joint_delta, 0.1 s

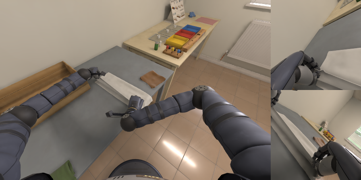R joints 68 10 -111 107 7 -105 118, 484 7 41, 41 -8 -91, 89 -19 42, 0, tips 16 46 121, 21 57 125, 4 56 124, -12 54 122, -27 56 109. L joints 54 39 -62 72 25 -44 51, 724 287 44, 26 2 -97, -96 -9 -26, 0, tips 16 -44 123, 21 -56 125, 4 -55 124, -13 -52 122, -28 -54 109. Torso joints 698. Base. Head 0 50. Camera 127 0 605, 64 0 -77, 0 -100 0

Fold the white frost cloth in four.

R497490462494466507518500t501507497i499493498m500499499r500500500l500500500 L487494506494472495527500t501489495i499508497m500502499r500500500l500500500
